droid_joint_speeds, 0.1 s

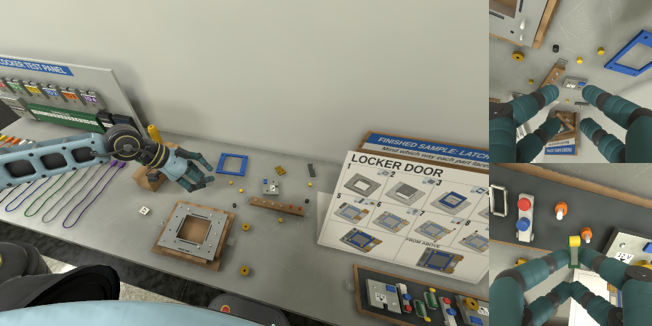R joints 52 116 -88 98 117 -45 -135, 280 -598 90, 25 8 -96, -26 97 1, 6, tips 18 -7 130, 19 14 131, -19 5 130, -19 -5 130. L joints 68 89 -83 129 -80 42 58, 409 209 161, 29 -57 -77, 89 46 0, 21, tips 19 18 131, 19 -19 131, -19 -18 131, -19 18 131. Torso joints 769. Base. Camera 125 18 614, 61 16 -77, 25 -97 0

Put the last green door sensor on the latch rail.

[0.09, -0.44, -0.29, -1.01, 0.35, 0.04, -0.12, 1.00, 0.000, 0.000, 0.000, 0.000, 0.000, 0.000, 0.000, 0.000, 0.000, 0.000, 0.000, 0.000, 0.00, 0.00, 0.00, 0.00, 0.00, 0.00, 0.00, 0.81, 0.000, 0.000, 0.000, 0.000, 0.000, 0.000, 0.000, 0.000, 0.000, 0.000, 0.000, 0.000, 0.000, 0.000, 0.000, 0.00]
